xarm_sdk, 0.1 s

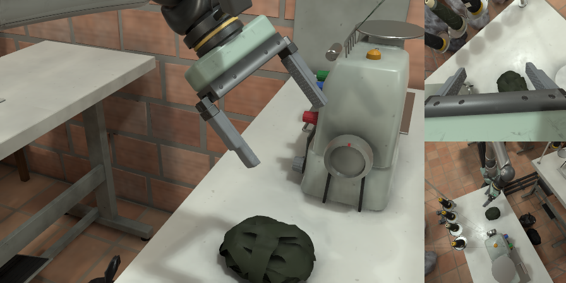R 540 -237 260, -2 -66 -75, -85 41 -34, 110. Camera 78 -363 502, 79 38 -49, 43 -90 -1
arm.set_servo_cartesian([540.3, -237.2, 259.7, -155.2, -34.7, -130.4])
arm.set_gripper_position(850)

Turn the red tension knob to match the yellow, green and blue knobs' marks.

arm.set_servo_cartesian([607.3, -219.0, 244.7, -144.2, -38.2, -136.2])
